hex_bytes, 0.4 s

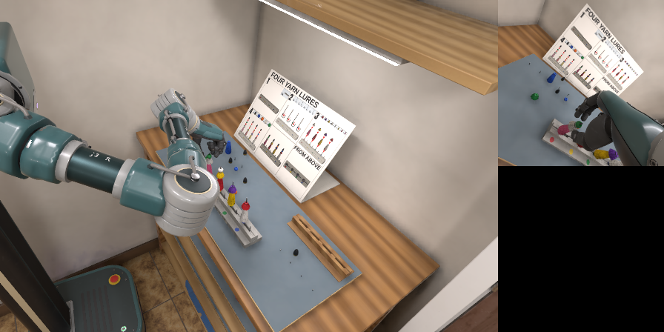R -66 605 732, 7 100 -5, 83 -3 56, 24, tips 15 27 125, 24 65 126, 6 67 125, -10 41 63, -22 40 57. Camera 750, 6 66 75, 100 -10 0

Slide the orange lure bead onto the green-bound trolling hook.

7E081671C800800800B118008008008008008008007E68008017FF8127FD7F2809
